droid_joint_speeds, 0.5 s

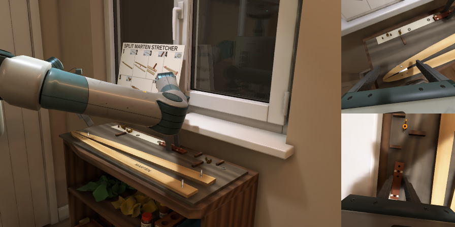R joints 70 33 -70 88 -114 100 142, 683 -235 28, 6 -11 -99, -100 2 -7, 37. L joints 56 36 -58 141 -130 109 68, 510 132 95, 45 -12 -88, -26 -97 0, 128. Torso joints 711. Base. Camera -118 -1000 453, 69 68 -25, 70 -71 1

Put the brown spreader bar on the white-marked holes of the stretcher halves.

[0.00, -0.01, 0.01, -0.04, 0.06, 0.04, -0.02, 0.71, 0.00, 0.00, 0.00, 0.00, 0.00, 0.00, 0.00, 0.00, 0.000, 0.000, 0.000, 0.000]
